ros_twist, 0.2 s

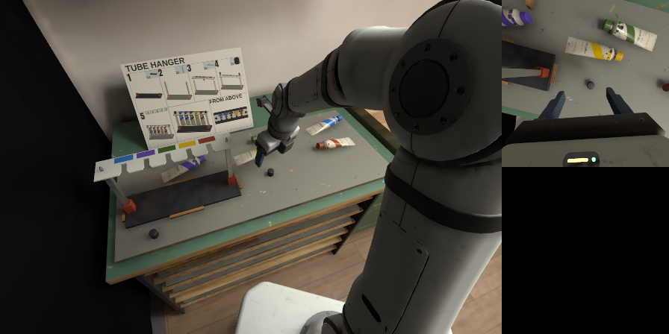R 481 232 121, 15 18 -97, 80 -60 2, 78. Base. Head 14 49. Camera -1 169 623, 64 16 -75, 24 -97 0

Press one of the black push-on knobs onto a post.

twist: {linear: {x: 0.033, y: -0.042, z: -0.115}, angular: {x: 0.10, y: -0.01, z: -0.57}}
gripper: {position: 0.078}
cmd_vel: {linear: {x: 0.000, y: 0.000}, angular: {z: 0.00}}
head: {pan: 0.00, tilt: 0.00}
